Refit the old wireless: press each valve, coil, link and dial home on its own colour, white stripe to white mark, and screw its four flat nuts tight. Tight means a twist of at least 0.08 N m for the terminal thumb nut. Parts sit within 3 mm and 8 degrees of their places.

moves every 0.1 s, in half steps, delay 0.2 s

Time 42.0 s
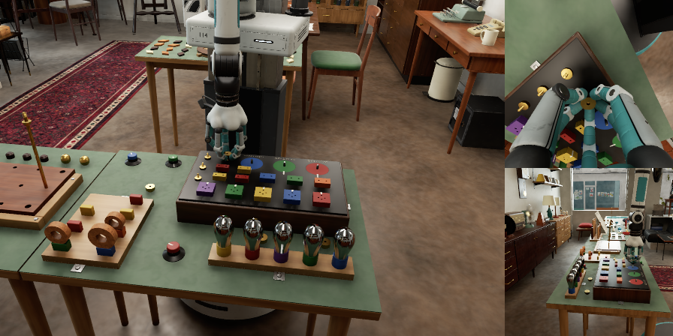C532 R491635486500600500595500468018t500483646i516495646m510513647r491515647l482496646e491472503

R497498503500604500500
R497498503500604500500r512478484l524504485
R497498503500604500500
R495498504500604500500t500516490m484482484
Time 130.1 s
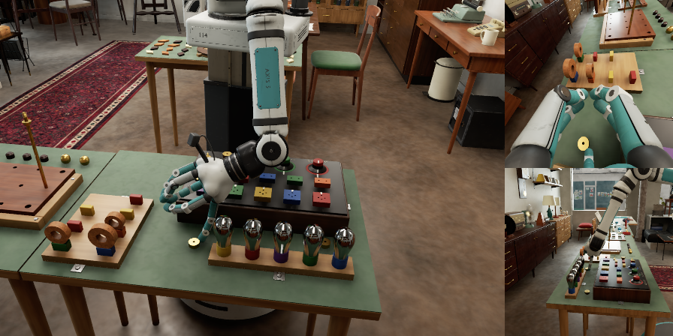C532 R462631423413547488536580548083t500484646i515495647m510513646r431595630l485495647e507514482

R502492504
R502486505
R502476505
R500468504
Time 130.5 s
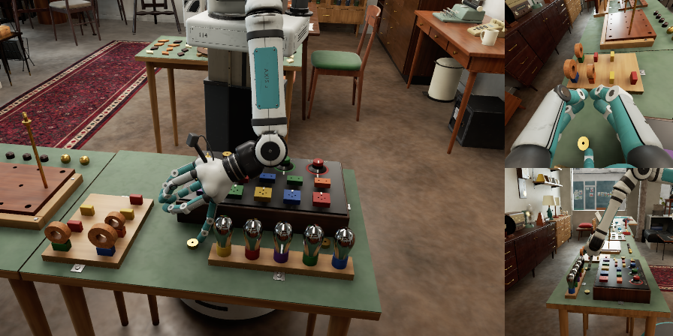C532 R463630423413547487536580548083t500484646i515495647m510513646r431595630l485495647e507513483

R499464503
R499464503
R499478503
hold
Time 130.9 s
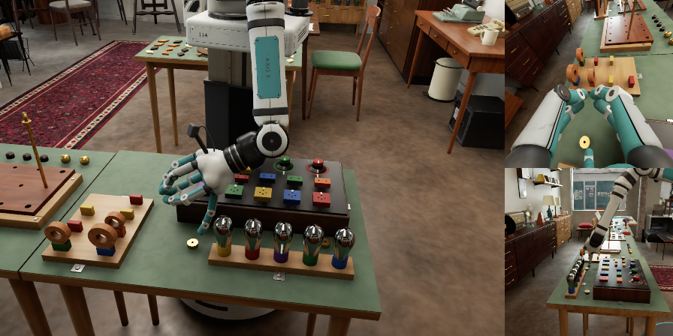C532 R463624423413547487536580548083t500484646i515495647m510513646r431595630l485495647e507507484

R499498503
hold
R501500502502498499500t500489500i510497500m506509500r516479516l490497500
R509510496504496489500r551430518
R519520489506494480500
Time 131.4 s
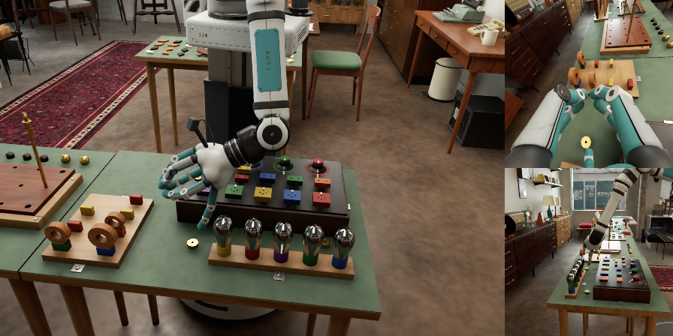C532 R463622423413547487536580548083t500484646i515495647m510513646r431594630l485495647e507506484

R521520489510492467500r539447502
R518518490513488459500i502499500
R515516489515486454500
R516518491516486452500r502497499
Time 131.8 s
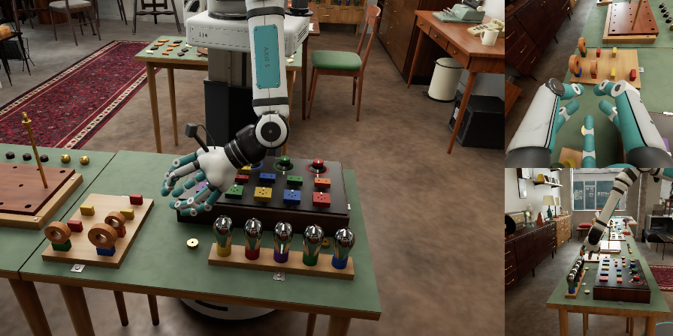C532 R467627421423563486547569555042t500473646i525492647m516521646r480527648l475492647e504501486

R514518492516486452500
R512520493514486452500
R509520492515486454500
R506522493515486454500
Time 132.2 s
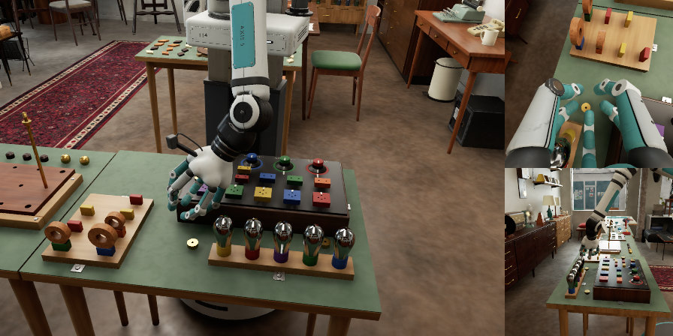C532 R472632419451586489560543567038t500473646i525492647m516522646r484523646l475492647e496496487

R505524496513486455500
R503528497514488457500
R503530497513490464500
R504534498508490473500
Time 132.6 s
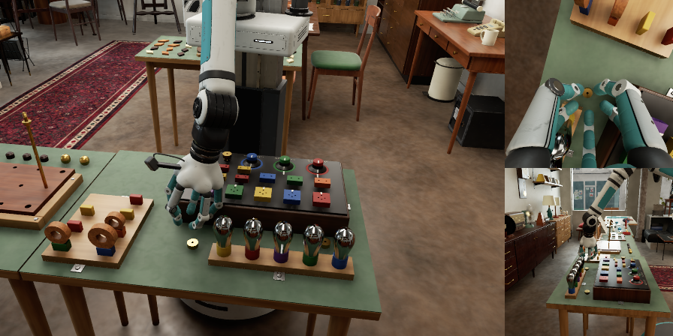C532 R474638417482598495563515576038t500473646i525492647m516522646r484522646l475492647e486499486

R503526501504494483500
hold
hold
hold
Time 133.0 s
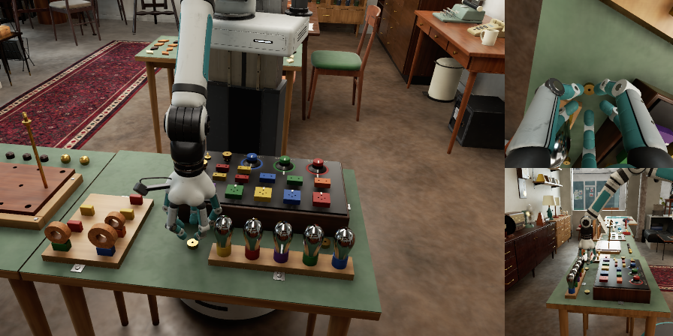C532 R475644416500600500560500580038t500473646i525492647m516522646r484522646l475492647e482505484

R497514503
R497528503
R499536503
R501536502
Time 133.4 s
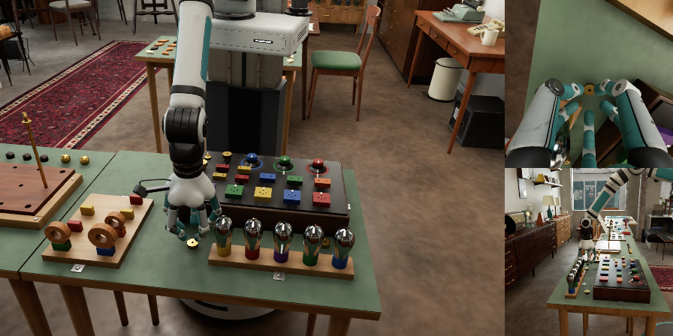C532 R475646416500600500560500580038t500473646i525492647m516522646r484522646l475492647e482507483

R499532503
R499522503
hold
R499500503
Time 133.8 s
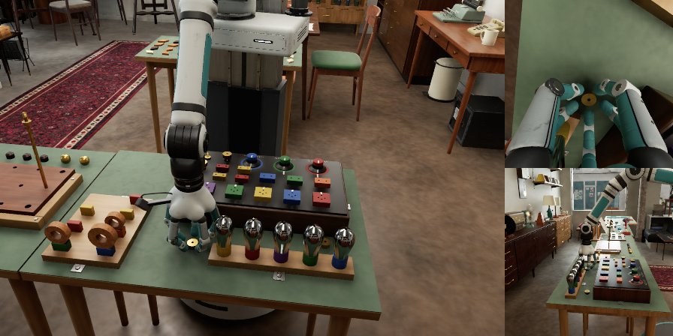C532 R475654416500600500560500580038t500473646i525492647m516522646r484522646l475492647e482513481

hold
R499498503
Rt500501500i499501500m499499500r500499500l502501500
Rt500505500i495502500m497496500r502496500l506502500
R499498503500502500500t500508500i492503500m495493500r504494500l509503500
Rt500511500i489503500m494491500r506491500l511503499
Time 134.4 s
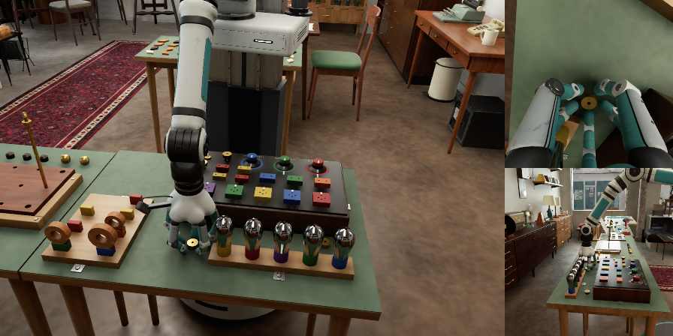C532 R475655416500600500560500580037t500474646i525492647m516521646r484522646l475492647e482513481

R499498503500498500500t500510500i492502500m494492500r507491500l506502499
Rt500503500i497501500m497496500r503496500
Rt500504498i494502497m497495497r502497498l506501497
Rt500510494i485505491m491488491r508490492l515504492
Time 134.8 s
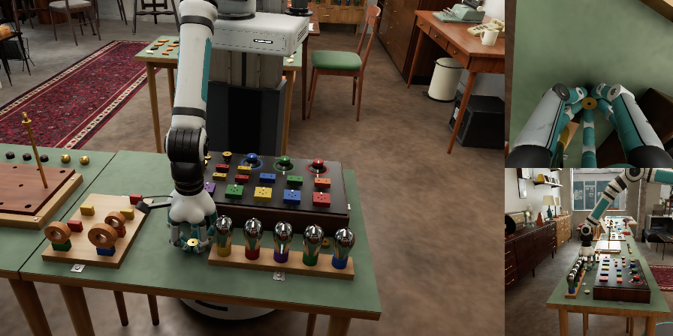C532 R475654416500600500560500580021t500482648i518494648m511516648r489515648l482495648e482513481

R498496501t500517490i477507485m487481485r513483486l523507485
R499480503t500518489i475507484m485479484r514481485l526508484
R499458503l525507484
R498434510
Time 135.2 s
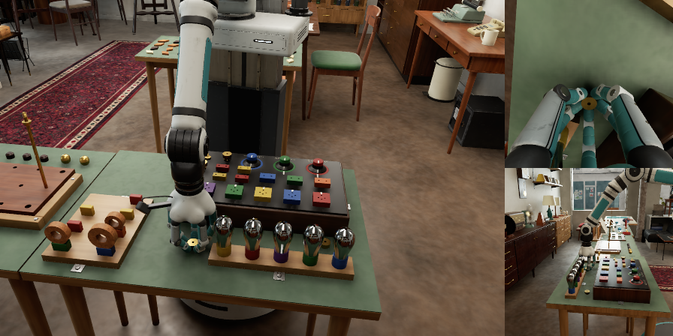C532 R475654416500600500560500580019t500483647i517495647m510514647r489514646l483495647e482512482

R498418520
R498416540500502500500m486479484
R498424564
R495440589502502499500
